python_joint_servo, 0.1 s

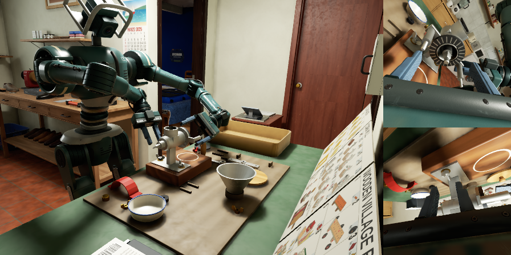R joints 90 7 -111 122 -130 104 -43, 383 -30 128, 64 -22 -73, 33 94 0, 33. L joints 66 40 -88 72 -15 65 -63, 488 67 156, -18 -97 -15, -74 4 67, 92. Torso joints 468. Base. Camera 1022 -749 450, -53 81 -27, 83 55 3
right.servo_j([1.575, 0.116, -1.941, 2.123, -2.277, 1.809, -0.747])
right.gripper.move(0.033)
left.servo_j([1.154, 0.696, -1.530, 1.259, -0.263, 1.137, -1.100])
left.gripper.move(0.092)
torso.move(0.468)
base.move(0.000, 0.000, 0.000)

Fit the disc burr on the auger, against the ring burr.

left.servo_j([1.156, 0.708, -1.524, 1.243, -0.263, 1.170, -1.101])
